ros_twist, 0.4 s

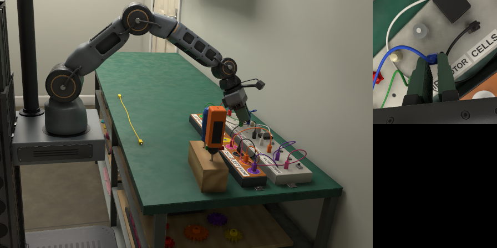R 664 -118 85, 42 -26 -87, -54 -84 0, 11. Base. Camera 41 -1372 576, 29 89 -36, 96 -28 8

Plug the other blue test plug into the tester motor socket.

twist: {linear: {x: -0.009, y: -0.016, z: -0.025}, angular: {x: 0.00, y: 0.00, z: -0.11}}
gripper: {position: 0.000}
cmd_vel: {linear: {x: 0.000, y: 0.000}, angular: {z: 0.000}}
